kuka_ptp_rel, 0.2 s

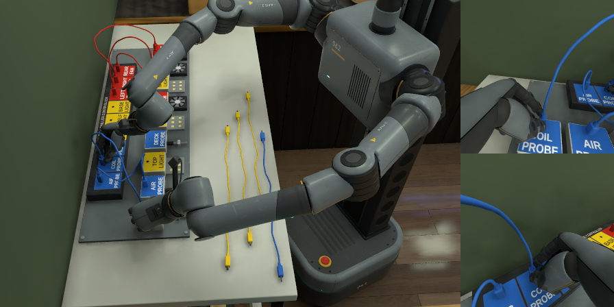R joints 94 38 -99 53 -114 61 -48, 793 -167 62, 52 22 -82, 30 -95 -6, 0, tips 17 43 123, 25 64 128, 6 42 118, -14 43 56. L joints 80 41 -87 47 -54 35 -160, 762 50 61, -7 -59 -80, -100 -1 9, 0, tips 17 -39 123, 25 -62 126, 6 -40 118, -14 -43 57. Torso joints 563. Base. Camera 896 770 1040, -31 -60 -74, -89 46 0

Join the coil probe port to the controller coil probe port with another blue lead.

R: PTP_REL {A1 -0.07, A2 -0.28, A3 -0.01, A4 -0.22, A5 -0.03, A6 0.02, A7 0.07}
R: SET_thumb({thumb_x -1.4, thumb_y -8.5, thumb_z 3.1})
R: SET_index({index_x 0.6, index_y 7.5, index_z 1.7})
R: SET_middle({middle_x 0.0, middle_y 3.4, middle_z 1.2})
L: PTP_REL {A1 -0.21, A2 -0.20, A3 0.11, A4 -0.34, A5 0.12, A6 0.01, A7 -0.33}
L: SET_thumb({thumb_x -1.4, thumb_y 7.9, thumb_z 2.6})
L: SET_index({index_x 0.6, index_y -6.9, index_z 1.9})
L: SET_middle({middle_x 0.0, middle_y -3.0, middle_z 1.0})
